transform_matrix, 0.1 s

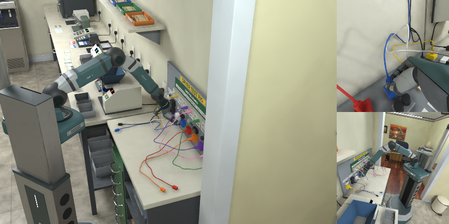R 633 -338 906, 17 -76 -63, 54 61 -59, 2, tips 16 35 124, 16 59 125, 7 45 63. Base. Camera -946 -1194 2007, 75 44 -50, 50 -86 0
matrix: -0.828 0.536 0.166 0.633 0.242 0.609 -0.756 -0.338 -0.506 -0.585 -0.634 0.906; gripper: 0.002; thumb: 0.016 0.035 0.124; index: 0.016 0.059 0.125; middle: 0.007 0.045 0.063
base: 0.000 0.000 0.000

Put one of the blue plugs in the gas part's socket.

matrix: -0.834 0.526 0.167 0.637 0.234 0.611 -0.756 -0.344 -0.500 -0.591 -0.633 0.905; gripper: 0.000; thumb: 0.017 0.048 0.120; index: 0.018 0.045 0.120
